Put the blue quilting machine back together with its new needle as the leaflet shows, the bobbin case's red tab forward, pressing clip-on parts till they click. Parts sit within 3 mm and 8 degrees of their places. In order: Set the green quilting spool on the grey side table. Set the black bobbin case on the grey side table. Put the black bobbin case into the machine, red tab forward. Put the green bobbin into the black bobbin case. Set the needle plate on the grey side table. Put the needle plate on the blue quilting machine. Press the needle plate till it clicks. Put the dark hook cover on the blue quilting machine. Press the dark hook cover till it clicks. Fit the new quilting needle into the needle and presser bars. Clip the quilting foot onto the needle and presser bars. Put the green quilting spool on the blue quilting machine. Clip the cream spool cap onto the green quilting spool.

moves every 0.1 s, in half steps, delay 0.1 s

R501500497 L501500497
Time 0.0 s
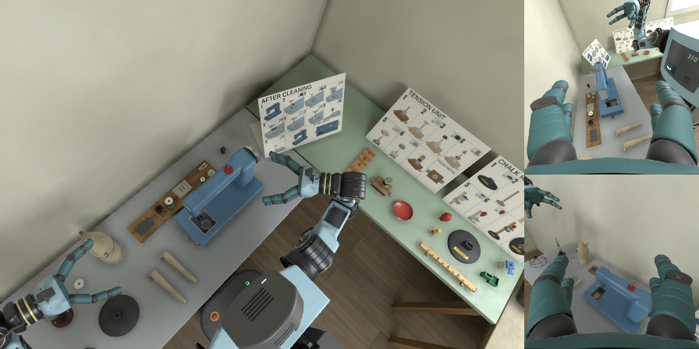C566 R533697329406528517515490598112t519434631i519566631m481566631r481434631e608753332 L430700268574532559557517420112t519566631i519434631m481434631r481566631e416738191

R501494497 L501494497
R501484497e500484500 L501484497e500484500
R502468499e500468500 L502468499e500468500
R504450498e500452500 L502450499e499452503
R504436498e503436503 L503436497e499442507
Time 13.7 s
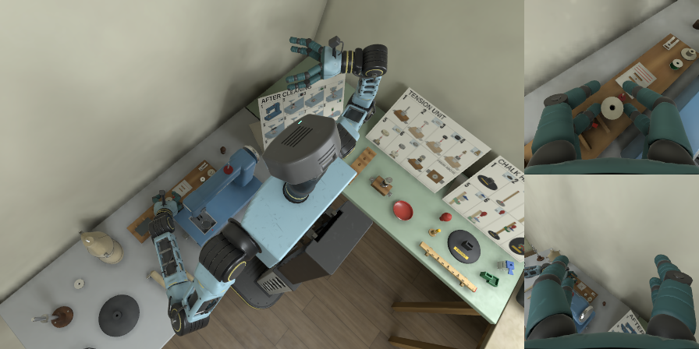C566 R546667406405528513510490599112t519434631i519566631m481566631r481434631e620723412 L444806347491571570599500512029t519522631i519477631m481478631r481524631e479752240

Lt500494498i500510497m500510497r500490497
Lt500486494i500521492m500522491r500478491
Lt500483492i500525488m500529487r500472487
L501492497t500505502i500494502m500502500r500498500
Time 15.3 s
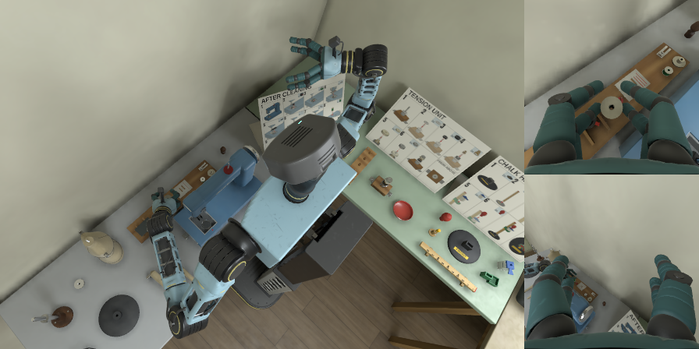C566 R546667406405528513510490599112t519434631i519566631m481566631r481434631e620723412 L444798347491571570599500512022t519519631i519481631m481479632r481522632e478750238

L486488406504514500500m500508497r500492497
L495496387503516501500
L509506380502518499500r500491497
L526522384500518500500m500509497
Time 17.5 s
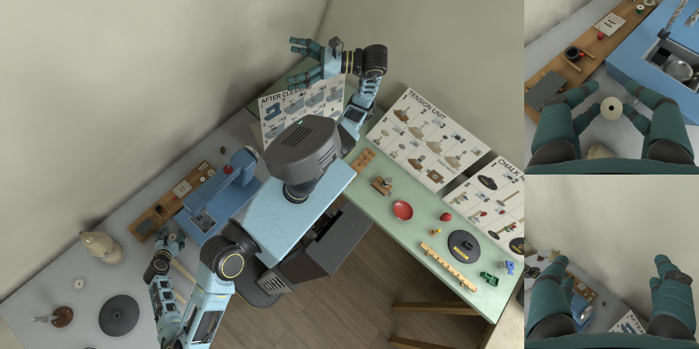C566 R546667405405528513510490599112t519434631i519566631m481566631r481434631e620723412 L452808311506571571600500491038t519527631i519473631m481478630r481522630e481727217

Lm500500499r500500499
Lm500499500r500501500
Lm500498500r500501500
Lm500498500r500502500
Lm500497501r500503501
Lm500497501r500504501
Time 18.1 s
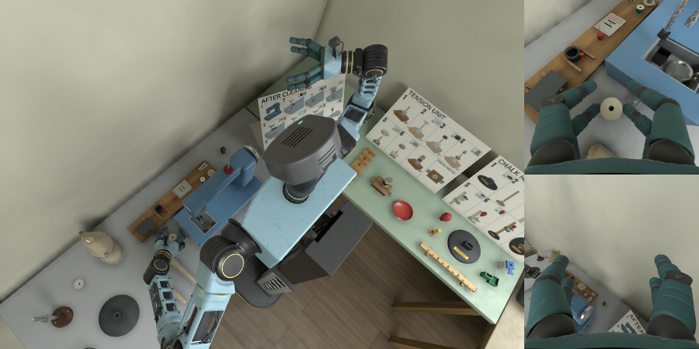C566 R546667405405528513510490599112t519434631i519566631m481566631r481434631e620723412 L452808311506571571600500491039t519527631i519472631m481474630r481526630e481727217

Lm500497501
Lr500502501
L502492499
L502482499
L502468499
L502456499
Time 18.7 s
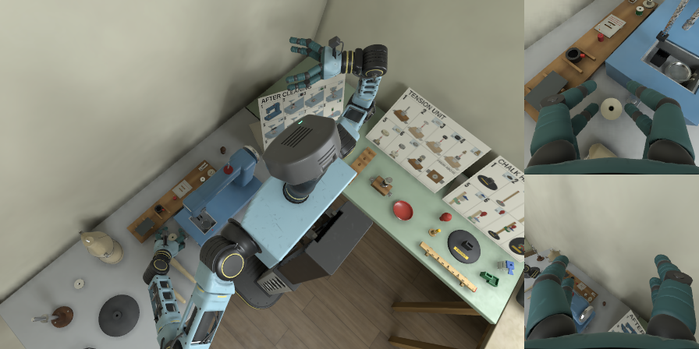C566 R546667405405528513510490599112t519434631i519566631m481566631r481434631e620723412 L452805311506571571600500492039t519527631i519472631m481473631r481527631e480726216

L500458500
hold
hold
L502496499
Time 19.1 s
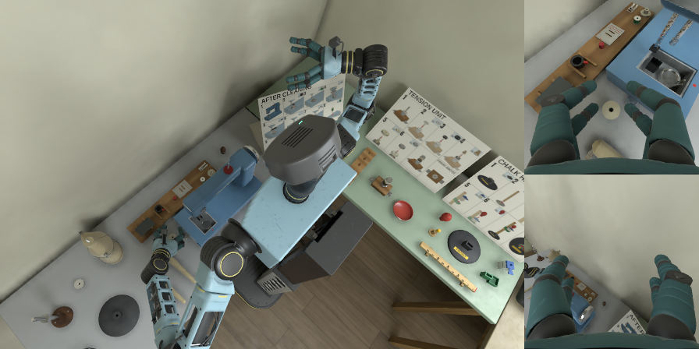C566 R546667405405528513510490599112t519434631i519566631m481566631r481434631e620723412 L452800311506571570600500491039t519527631i519472631m481473631r481527631e480723215

L502498499
hold
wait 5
L495492513498510501500t500502500i500499500m500498500r500502500
L488486529496520502500
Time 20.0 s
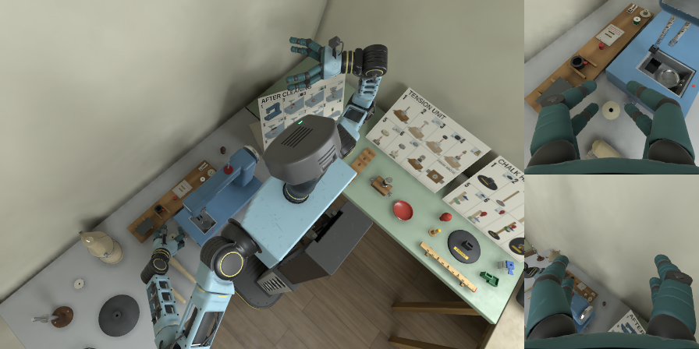C566 R546667405405528513510490599112t519434631i519566631m481566631r481434631e620723412 L452800311506571571600500491039t519527631i519472631m481473631r481527631e480723214

L477484548494532500500
L465488562492538501500i500499500
L454496568491544504500
L447504571489546505500
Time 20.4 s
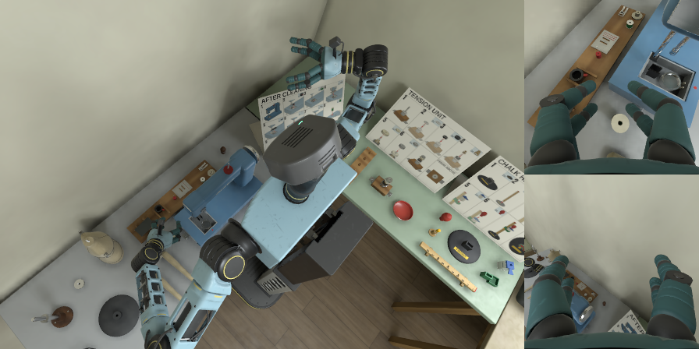C566 R546667405405528513510490599112t519434631i519566631m481566631r481434631e620723412 L448798320519573565596500472042t519529631i519471631m481471631r481529631e467725222

L447512571489546505500
L448518575488546507500
L456522576488546507500
L463524573489544509500
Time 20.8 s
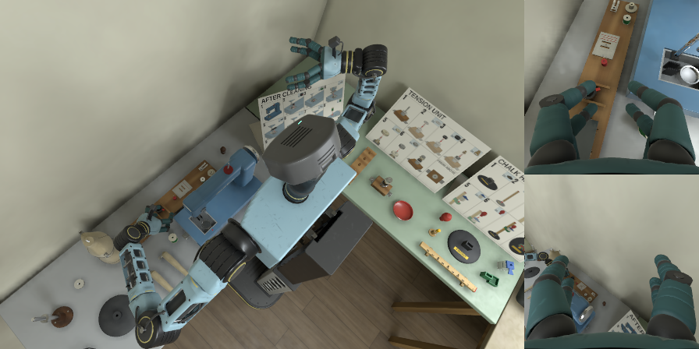C566 R546667406405528513510490599112t519434631i519566631m481566631r481434631e620723412 L440801330531577555587500451042t519529631i519471631m481471631r481529631e461734234

L473524565490538508500
L482522551492528507500
L491514532496518506500
hold
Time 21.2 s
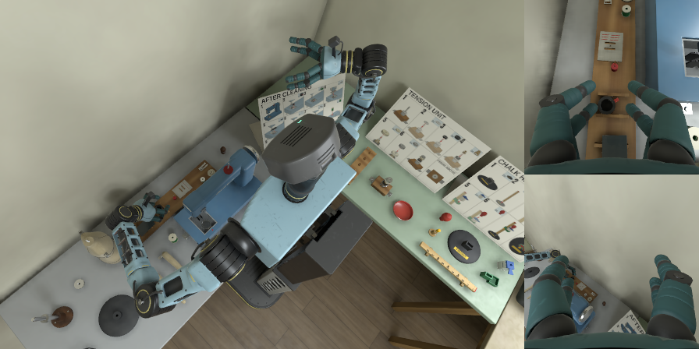C566 R546667406405528513510490599112t519434631i519566631m481566631r481434631e620723412 L436806340539581543575500434042t519529631i519471631m481471631r481529631e456743254

L500502504
hold
hold
hold
hold
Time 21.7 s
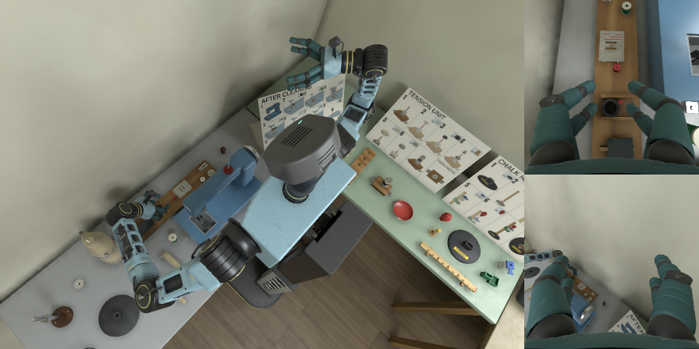C566 R546667406405528513510490599112t519434631i519566631m481566631r481434631e620723412 L436806341539582543574500432042t519529631i519471631m481471631r481529631e455743255

hold
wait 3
L500514500
L500528500498502501500
L500534500
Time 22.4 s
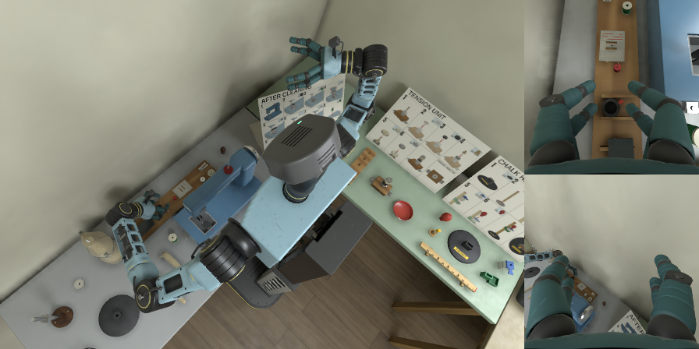C566 R546667406405528513510490599112t519434631i519566631m481566631r481434631e620723412 L436806341539582543574500433042t519529631i519471631m481471631r481529631e455743255

L500528500
L501518497
hold
hold
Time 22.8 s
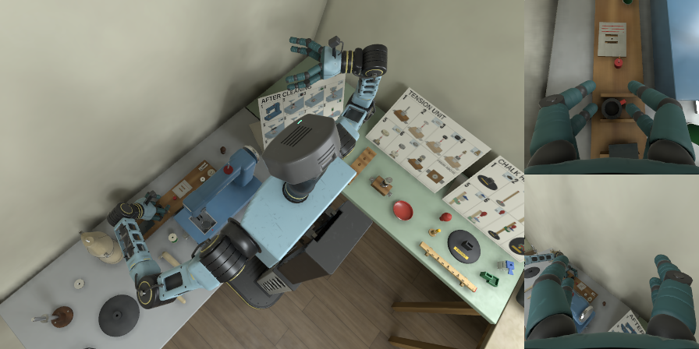C566 R546667406405528513510490599112t519434631i519566631m481566631r481434631e620723412 L435811341539582542573500432042t519529631i519471631m481471631r481529631e456745258

hold
hold
Lt500495500i500505500m500504500r500495500
L500498500
Lt500495500i500505500m500504500r500495500
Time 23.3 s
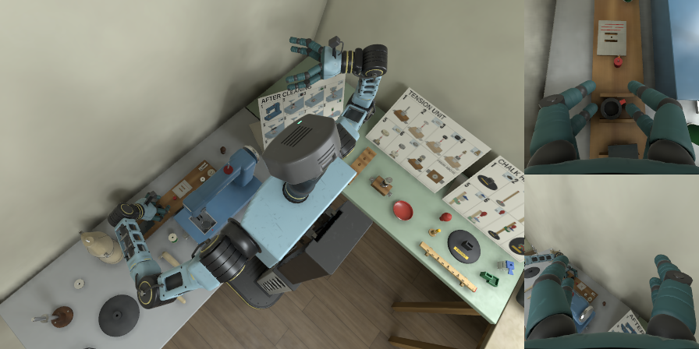C566 R546667406405528513510490599112t519434631i519566631m481566631r481434631e620723412 L436812341539582542573500432038t519527631i519473631m481472631r481527631e456745258

Lt500495500i500505500m500504500r500495500
Lt500496500i500505500m500504500r500495500
Lt500497500m500504500
Lt500498499i500504499r500496499
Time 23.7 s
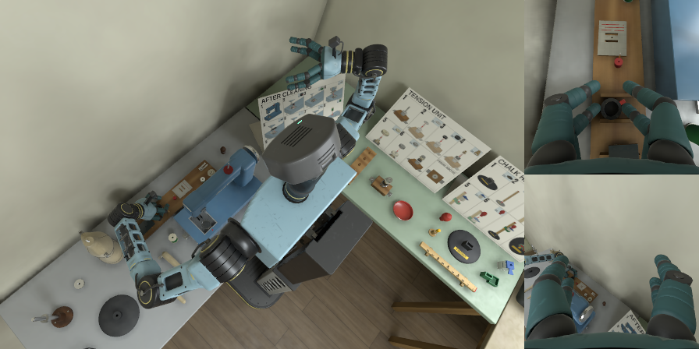C566 R546667406405528513510490599112t519434631i519566631m481566631r481434631e620723412 L435812341539582542573500432027t519521631i519479631m481476631r481522631e456745258

Lt500492497i500513495m500513496r500486495
L501496497t500486495i500521491m500523492r500477491
L501488497t500487495i500520491m500524491r500476490
L501474497t500506503i500491504m500502501r500499501
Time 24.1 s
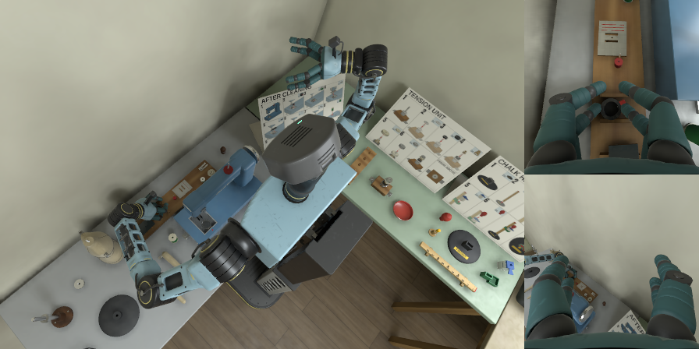C566 R546667406405528513510490599112t519434631i519566631m481566631r481434631e620723412 L436811341539582542573500432009t519514628i519489628m481478631r481521631e456745258

L501456497t500511504m500502500
L501454497m500503500
L501466497i500492502m500504500
L502482499m500505499
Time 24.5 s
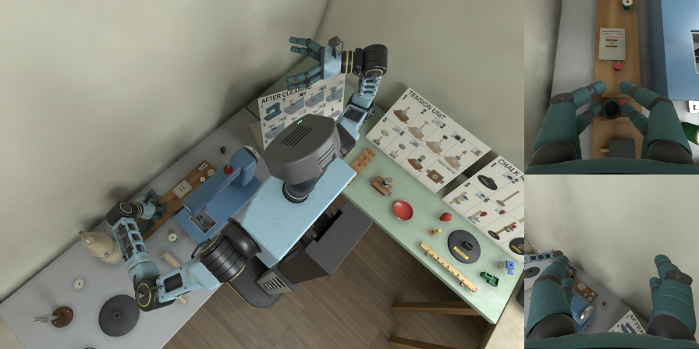C566 R546667406405528513510490599112t519434631i519566631m481566631r481434631e620723412 L435806341538582542573500432020t519519631i519483631m481477632r481522632e455743256

Lm500505499r500496499
Lm500505499
Lm500506499r500495498
L503498497r500494498
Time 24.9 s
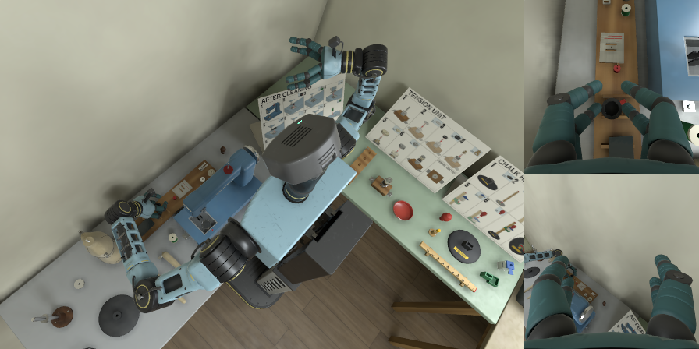C566 R546667406405528513510490599112t519434631i519566631m481566631r481434631e620723412 L436804341539582542573500432024t519520631i519480631m481478632r481523632e455743255

L514490481498502501500
L529480460497502503500m500506498
L547472435496506506500m500507498r500493498
L566468417494508507500
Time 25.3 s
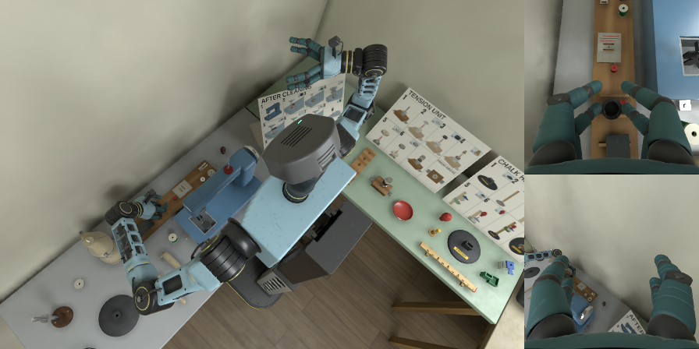C566 R546667406405528513510490599112t519434631i519566631m481566631r481434631e620723412 L437803339538583541573500432024t519520631i519480631m481478632r481522632e455742253

L578468406492508507500m500507498r500492498
L586474403491508506500m500508498
L592482402493508505500
L595490403494508502500m500508497r500491497
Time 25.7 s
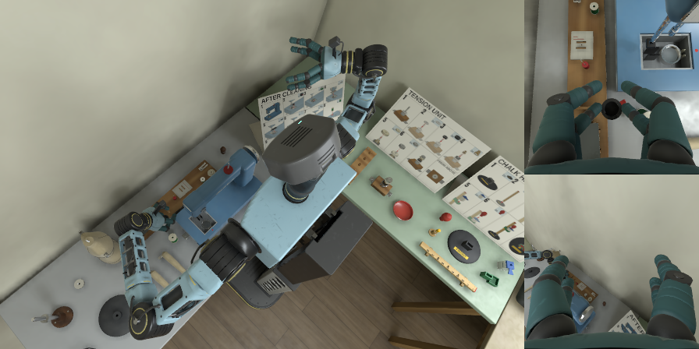C566 R546667405405528512510490599112t519434631i519566631m481566631r481434631e620723412 L449798324535586536571501429024t519520631i519480631m481478632r481522632e457728233

L596496402496508502500
L597502404m500509497r500490497
L600508405499506498500e447334517
L599514408e455362538
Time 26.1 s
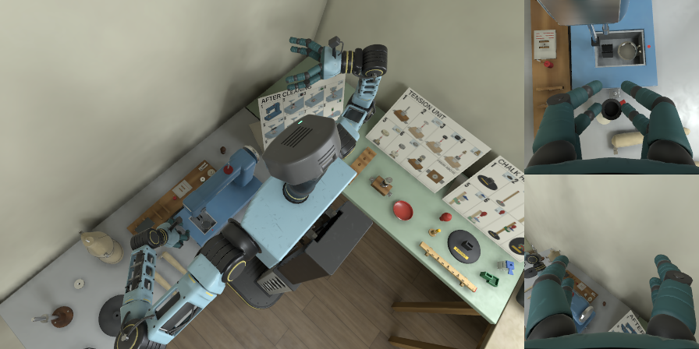C566 R546667405405528512510490599112t519434631i519566631m481566631r481434631e620723412 L462798310534588534568501427024t519520631i519480631m481478631r481522631e455711227

L600522412502502495500m500510497r500490497e472412531
L599532419504500494500e488462513
L599540436505496491500r500489497e506514493
L595548457507496491500m500511497
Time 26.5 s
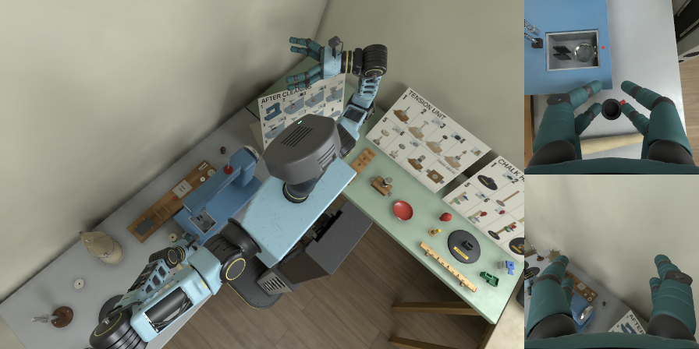C566 R546667406405528513510490599112t519434631i519566631m481566631r481434631e620723412 L478801297536587534567501426024t519520631i519480631m481478631r481522631e449693231

L582548479508494488500
L565544495509494490500r500488497
L541536500m500512497
L522528502
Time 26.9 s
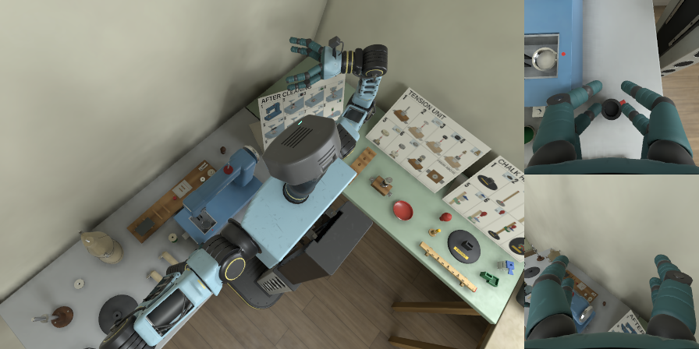C566 R546667405405528513510490599112t519434631i519566631m481566631r481434631e620723412 L492809292540583539570500428024t519520631i519480631m481478631r481521631e454704226

L509522501r500488497
L502518499
Lm500513496r500487496
hold
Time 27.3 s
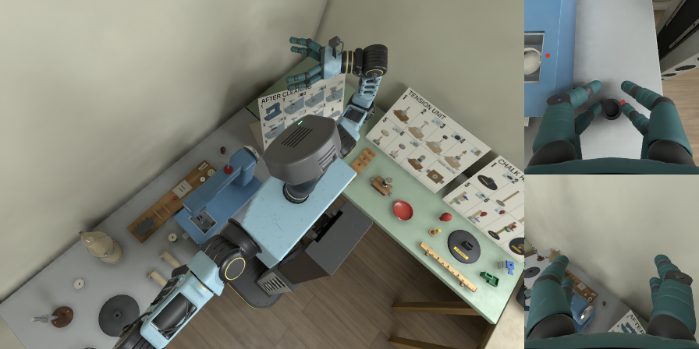C566 R546667406405528513510490599112t519434631i519566631m481566631r481434631e620723412 L494813292541582540570500429024t519520631i519480631m481478631r481522632e456708224

hold
Lr500486496
Lm500514496
hold
Lt500506500i500494500m500507497r500493497
Lm500506497r500494497
Lm500505497r500495497
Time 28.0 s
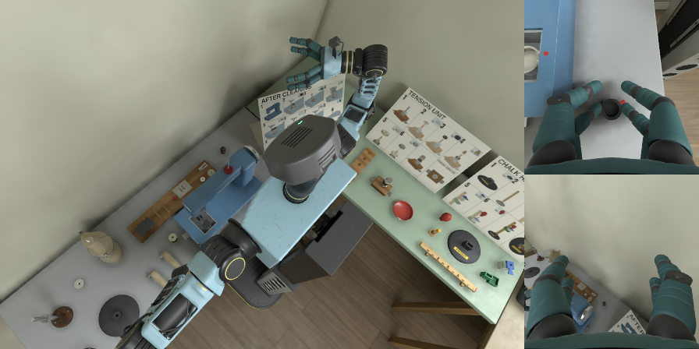C566 R546667406405528513510490599112t519434631i519566631m481566631r481434631e620723412 L494813292541582540570500429026t519521631i519479631m481478631r481521632e457708224

Li500497500m500504497r500495497
Lt500501500r500496498
Lm500503498r500497498
Lm500502499r500498499
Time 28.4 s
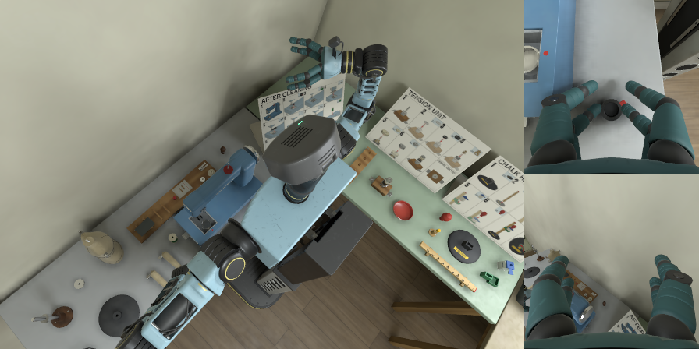C566 R546667406405528513510490599112t519434631i519566631m481566631r481434631e620723412 L494813292541582540570500429036t519526631i519474631m481478629r481522630e457708224

Lm500501500r500499499
Lr500499500
Lm500500501r500500501
Lm500500501r500500501
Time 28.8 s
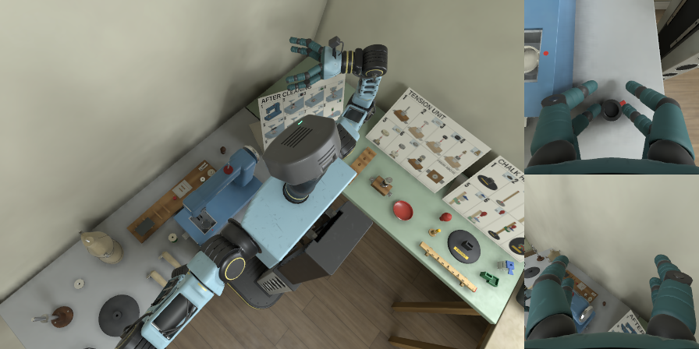C566 R546667405405528513510490599112t519434631i519566631m481566631r481434631e620723412 L494813292541582540570500429037t519526631i519474631m481477630r481523630e457708224

Lm500499501r500501501
Lm500499501r500501500
L500496500t500503500i500497500m500495500r500505500
L500484500m500495500
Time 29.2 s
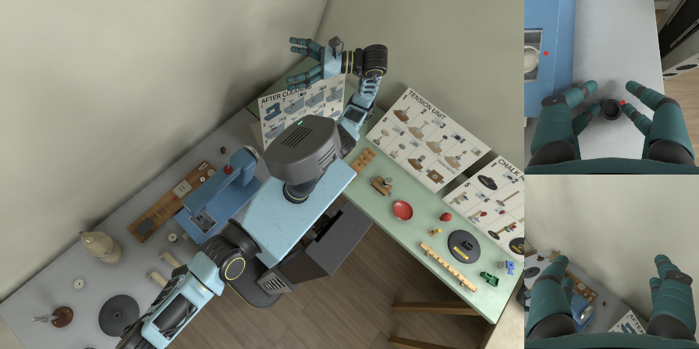C566 R546667405405528513510490599112t519434631i519566631m481566631r481434631e620723412 L494813292541582540570500429037t519526631i519473631m481476631r481524631e457708224

L500470500i500498500m500496500
L502458499
L502458499
L504470498
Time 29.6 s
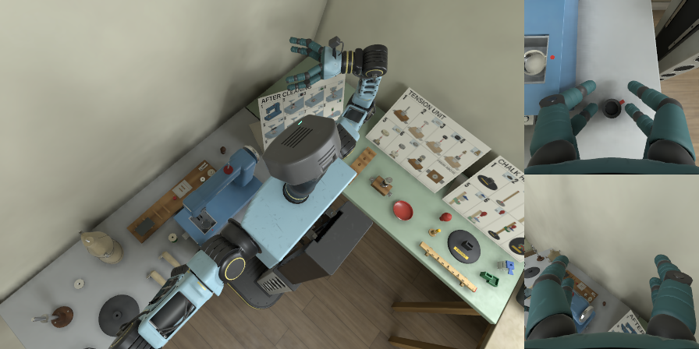C566 R546667405405528513510490599112t519434631i519566631m481566631r481434631e620723412 L494809292540582540570500429042t519529631i519471631m481472631r481528631e453702227

hold
hold
L502498499
hold
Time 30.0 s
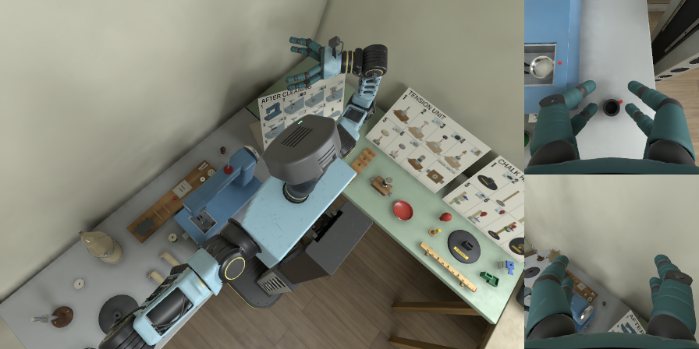C566 R546667405405528513510490599112t519434631i519566631m481566631r481434631e620723412 L494806292540582540570500429042t519529631i519471631m481472631r481528631e452700228

hold
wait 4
L500500500503492497500
L500500500505482496500
L499502498508470493500
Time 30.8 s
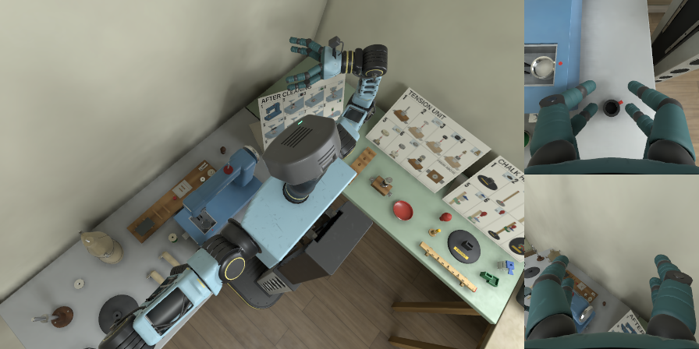C566 R546667406405528513510490599112t519434631i519566631m481566631r481434631e620723412 L494806292540581542572500431042t519529631i519471631m481472631r481528631e452700228

L501502497511462491500
Re501500502 L501502497511456491500e509504490
L499502498514454492500
L498502501513454495500
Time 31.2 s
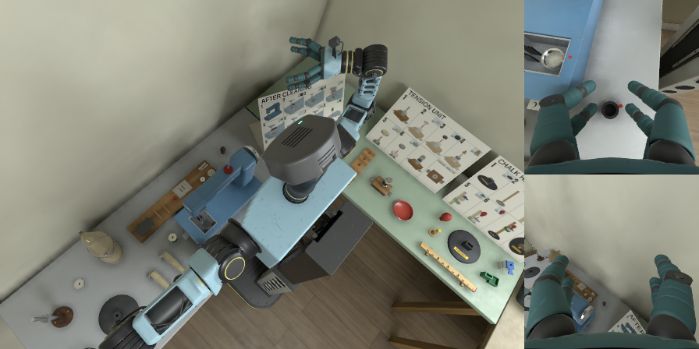C566 R546667406405528513510490599112t519434631i519566631m481566631r481434631e620723412 L494806292535577553584500446042t519529631i519471631m481472631r481528631e452700228

L497502499513454495500
L497502499511452495500
L497500499511452495500
L497502499510452498500
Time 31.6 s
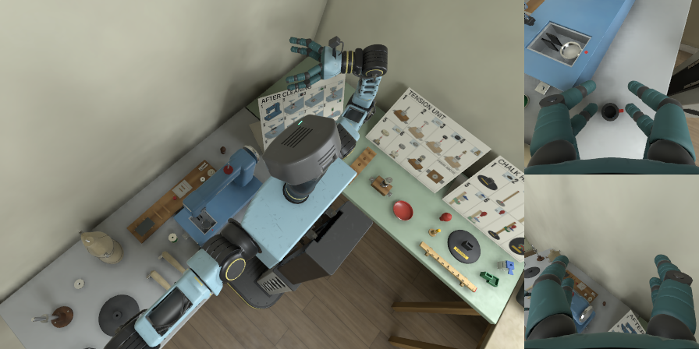C566 R546667405405528513510490599112t519434631i519566631m481566631r481434631e620723412 L493806293521572566595500470042t519529631i519471631m481472631r481528631e454702226

L497502499510452498500
L497502497511452500500
L498502496509452501500
L498502496509452501500
